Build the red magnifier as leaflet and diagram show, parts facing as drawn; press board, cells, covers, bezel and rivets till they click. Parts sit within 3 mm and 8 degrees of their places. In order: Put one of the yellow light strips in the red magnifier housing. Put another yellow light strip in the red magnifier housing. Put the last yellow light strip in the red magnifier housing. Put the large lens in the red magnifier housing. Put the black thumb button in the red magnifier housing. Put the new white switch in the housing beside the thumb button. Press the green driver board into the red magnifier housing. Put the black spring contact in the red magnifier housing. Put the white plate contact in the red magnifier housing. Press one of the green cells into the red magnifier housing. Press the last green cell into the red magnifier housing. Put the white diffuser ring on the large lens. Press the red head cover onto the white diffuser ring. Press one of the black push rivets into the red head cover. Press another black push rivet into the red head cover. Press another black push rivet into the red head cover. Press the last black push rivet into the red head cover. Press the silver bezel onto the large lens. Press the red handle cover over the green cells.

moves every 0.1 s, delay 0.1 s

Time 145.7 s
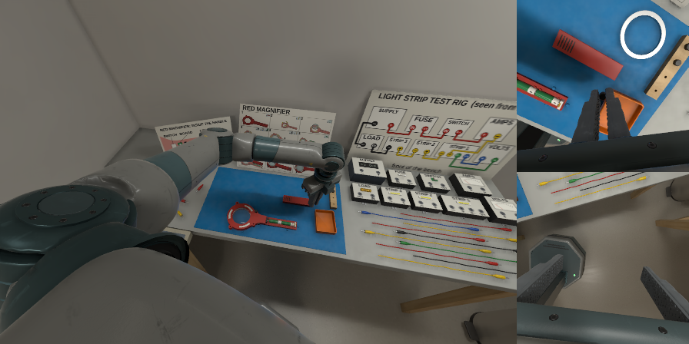C550 R643584255500600500583500445128e638494172 L550673353501600501589499545010e469602361 E533550

L417500477
L417500478
L417501478
L418501478
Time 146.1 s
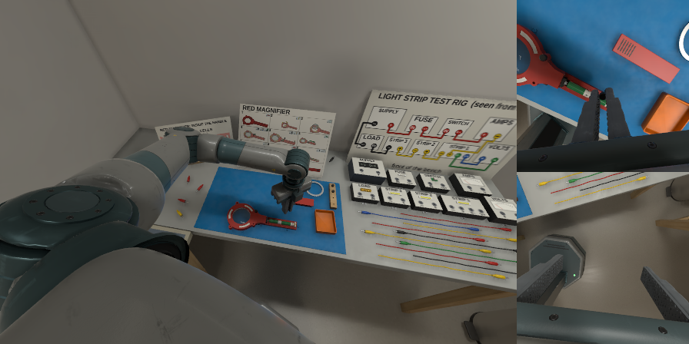C550 R643584255500600500583500445128e638494173 L524673346500600501589499545010e443602362 E533550

L424504479
L434507481
L452513486
L470517492
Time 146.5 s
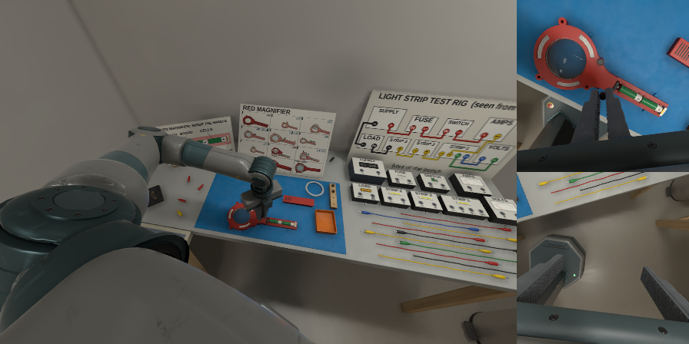C550 R643584255500600500583500445128e638494173 L501675340500600500589500545010e420599359 E533550

L485514496
L494508498
hold
hold
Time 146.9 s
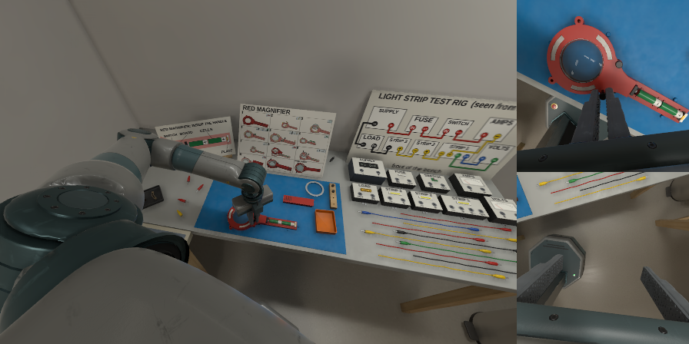C550 R643584255500600500583500445128e638494173 L495679338500600500589500545010e413599356 E533550

hold
L499501500
L499503500
L499504500
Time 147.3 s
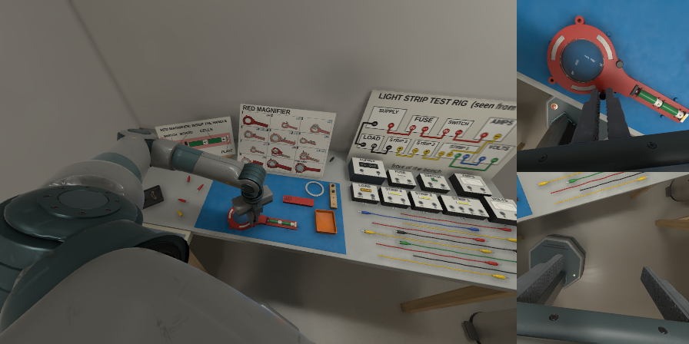C550 R643584255500600500583500445128e638494173 L495679338500600500589500545010e413599356 E533550

L499504500
L499504500
L499504499
hold
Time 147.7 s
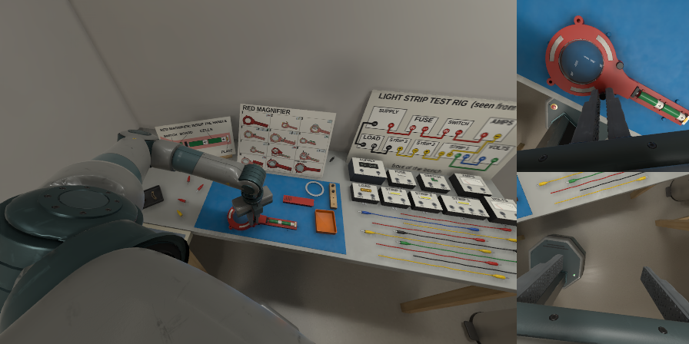C550 R643584255500600500583500445128e638494173 L495681339500600500589500545010e413600355 E533550

hold
hold
L499502499
L499504499
L499506499
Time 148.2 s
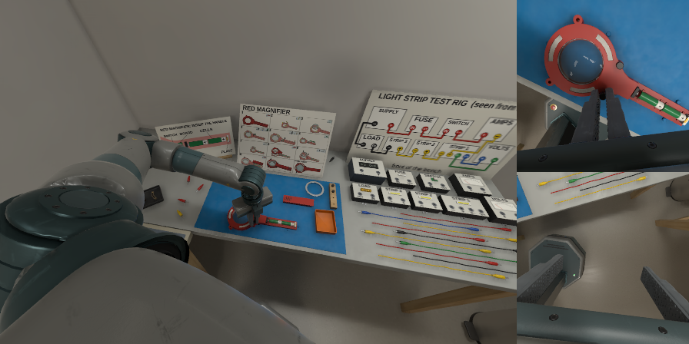C550 R643584255500600500583500445128e638494173 L495682338500600500589500545010e413600355 E533550

L499507499
L499508499
L499507499
L499509499
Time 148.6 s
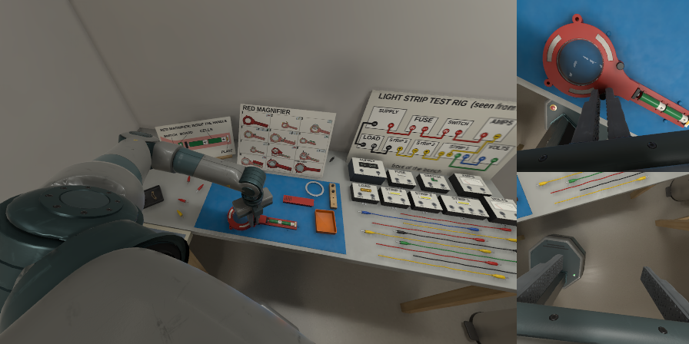C550 R643584255500600500583500445128e638494173 L495683339500600500589500545010e413601355 E533550

L499509499
L499508499
hold
L499503499
L499500499
L499499499
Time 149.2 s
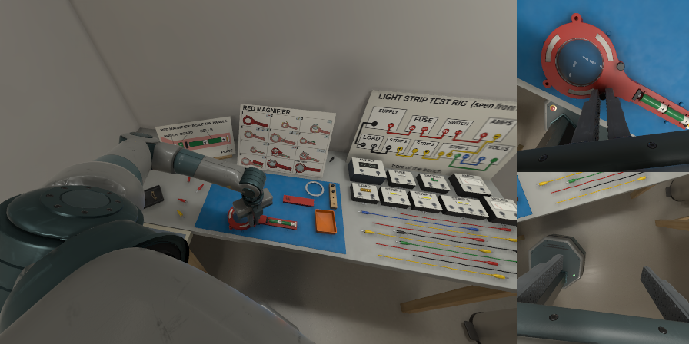C550 R643584255500600500583500445128e638494174 L495684339500600500589500545010e414601355 E533550

hold
hold
hold
L499499499500500500510
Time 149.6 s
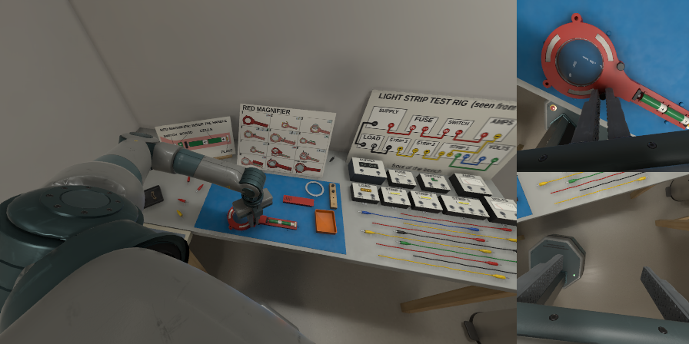C550 R643584255500600500583500445128e638494173 L495684338500600500589500545010e413601355 E533550

L499499499500500500506
L499499500
L499498500
L499497500
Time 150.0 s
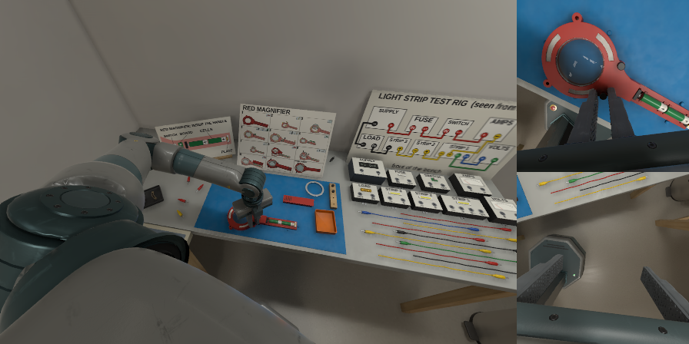C550 R643584255500600500583500445128e638494173 L495684338500600500589500545016e413601355 E533550

L499493500
L500488500
L505482502
L513479505
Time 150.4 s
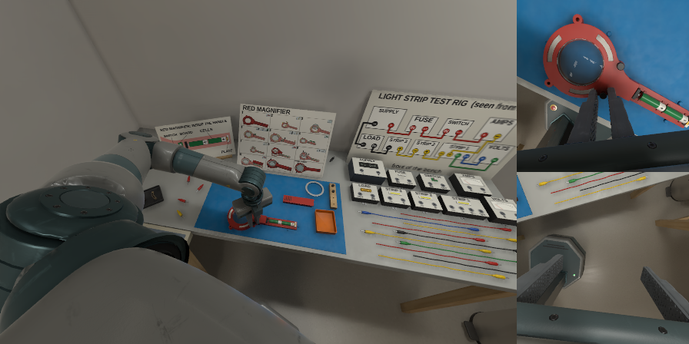C550 R643584255500600500583500445128e638494173 L495682339500600500589500545016e413600355 E533550

L530481512
L547485520500500500503
L561491527
L570495530
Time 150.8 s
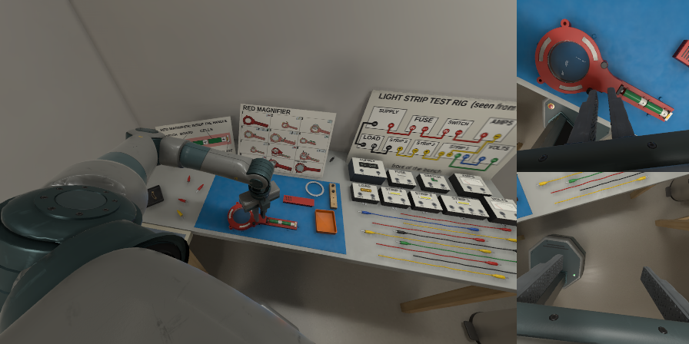C550 R643584255500600500583500445128e638494173 L501677341500600500589500545016e421600358 E533550

L574498532
L576499532
L576499532
L576498532
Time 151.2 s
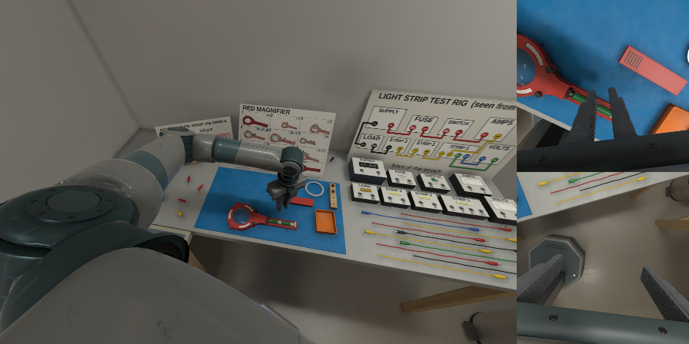C550 R643584255500600500583500445128e638494173 L526676352499600499589501545019e443602362 E533550

L576498532
L576499533
L576499533
L574499533
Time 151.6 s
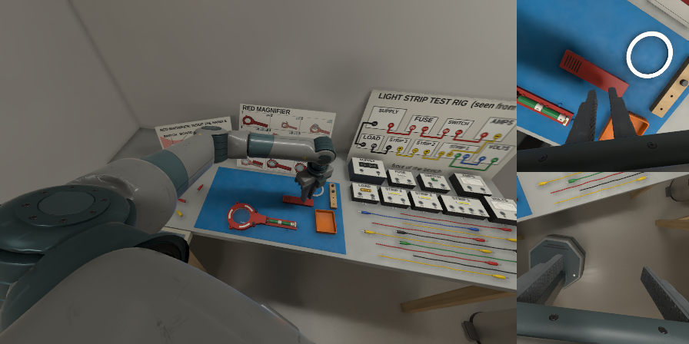C550 R643584255500600500583500445128e637494173 L552676363499600499589502545019e468601362 E533550

L568501530
L559504527
L542510520
L526515513
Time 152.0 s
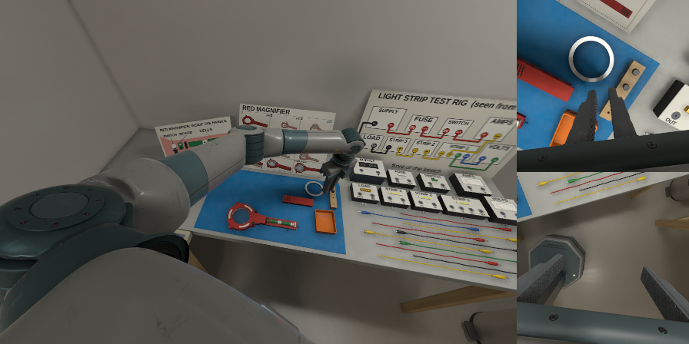C550 R643584255500600500583500445128e637494173 L575676373499600499589502545019e493596356 E533550

L512513507
hold
hold
hold
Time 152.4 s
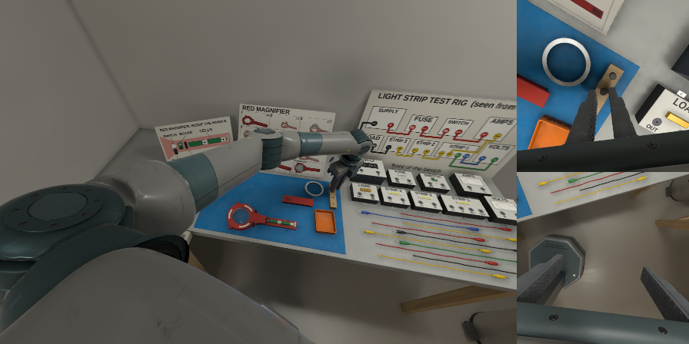C550 R642584255500600500583500445128e637494173 L582680376499600499589501545019e502596351 E533550

hold
hold
L498502500
L498506500
